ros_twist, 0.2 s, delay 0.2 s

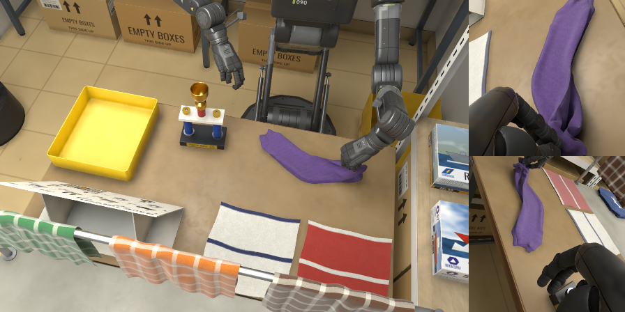R 335 -238 132, 6 4 -100, 79 61 7, 31, tips 15 24 124, 24 70 125, 6 70 125, -10 40 66, -22 39 60. L 566 171 72, -5 21 -98, -23 95 21, 0, tips 16 -40 125, 23 -45 124, 6 -50 126, -10 -43 56, -22 -42 51. Base. Camera 1293 -112 1173, -53 -7 -84, -14 99 1

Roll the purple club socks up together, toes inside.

right_twist: {linear: {x: 0.000, y: 0.000, z: 0.000}, angular: {x: 0.00, y: 0.00, z: 0.00}}
right_gripper: {position: 0.031}
right_thumb: {thumb_x: 0.000, thumb_y: 0.000, thumb_z: 0.000}
right_index: {index_x: 0.000, index_y: 0.000, index_z: 0.000}
right_middle: {middle_x: 0.000, middle_y: 0.000, middle_z: 0.000}
right_ring: {ring_x: 0.000, ring_y: 0.000, ring_z: 0.000}
right_little: {little_x: 0.000, little_y: 0.000, little_z: 0.000}
left_twist: {linear: {x: -0.040, y: 0.025, z: -0.049}, angular: {x: -0.04, y: -0.01, z: 0.06}}
left_gripper: {position: 0.000}
left_thumb: {thumb_x: 0.000, thumb_y: 0.000, thumb_z: 0.000}
left_index: {index_x: 0.000, index_y: 0.000, index_z: 0.000}
left_middle: {middle_x: 0.000, middle_y: 0.000, middle_z: 0.000}
left_ring: {ring_x: 0.000, ring_y: 0.000, ring_z: 0.000}
left_little: {little_x: 0.000, little_y: 0.000, little_z: 0.000}
cmd_vel: {linear: {x: 0.000, y: 0.000}, angular: {z: 0.00}}
